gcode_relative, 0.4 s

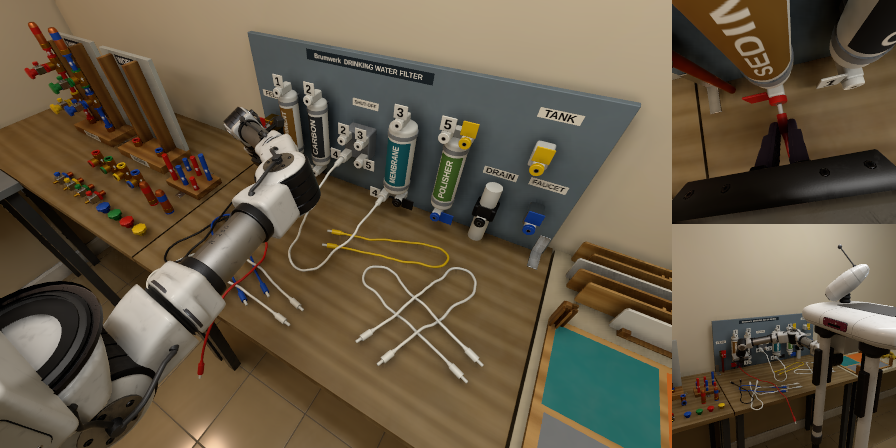R 885 313 74, 46 -1 -89, 0 -100 2, 12. Base. Camera 294 -296 684, 57 39 -72, 54 -84 -4

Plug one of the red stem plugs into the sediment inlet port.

G91 G1 X7.3 Y-0.2 Z0.6 A0.0 B0.0 C0.0 S0.3
